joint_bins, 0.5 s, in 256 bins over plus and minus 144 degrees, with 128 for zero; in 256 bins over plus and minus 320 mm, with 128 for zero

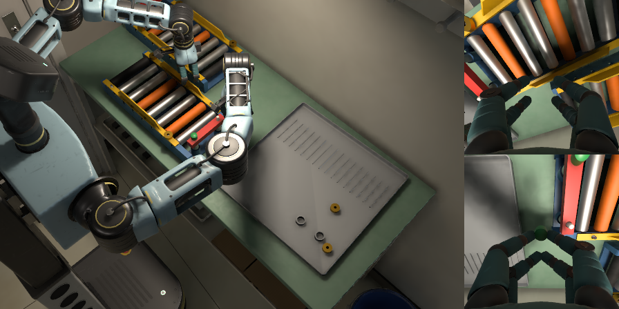R joints 89 14 -96 61 92 -85 -44, 570 -71 134, -1 0 -100, -2 100 0, 14, tips 19 -16 130, 19 14 131, -19 5 128, -19 -7 128. L joints 103 24 -114 72 -73 76 107, 565 140 155, 0 0 -100, 45 89 0, 34, tips 19 25 131, 19 -25 131, -19 -24 131, -19 25 131. Torso joints 723. Base. Camera -17 -666 1264, 37 38 -85, 72 -69 0

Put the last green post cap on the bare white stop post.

127 122 129 121 127 127 127 1 128 128 128 128 128 128 128 128 128 128 128 128 128 128 128 128 128 128 128 77 128 128 128 128 128 128 128 128 128 128 128 128 128 128 128 128
